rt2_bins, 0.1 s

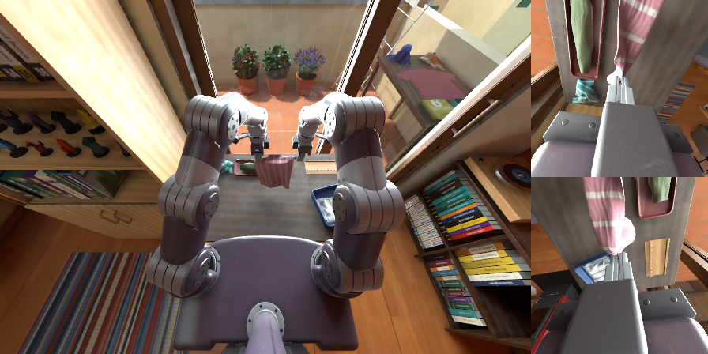R 510 -154 272, -1 0 -100, 100 0 -1, 3. L 513 31 270, 1 0 -100, -100 0 -1, 2. Base. Head 0 57. Camera 13 -1 893, 54 0 -84, 0 -100 0

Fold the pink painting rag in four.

0 128 128 128 128 128 128 246 128 128 128 128 128 128 247 128 128 128 128 128
